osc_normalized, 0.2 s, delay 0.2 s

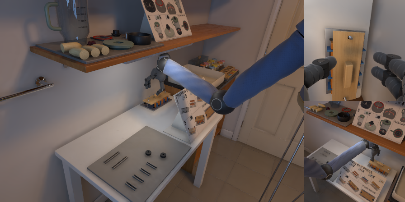R 812 -735 146, 27 -15 -95, 91 -29 30, 66, tips 0 -45 177, 15 44 178, -15 44 178. Base. Camera 443 531 732, 25 -85 -46, -95 -31 6

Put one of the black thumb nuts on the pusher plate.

[-0.016, 0.347, 0.030, -0.072, -0.061, 0.161, 0.12, 0.000, 0.000, 0.000, 0.000, 0.000, 0.000, 0.000, 0.000, 0.000, 0.000, 0.000, 0.000]
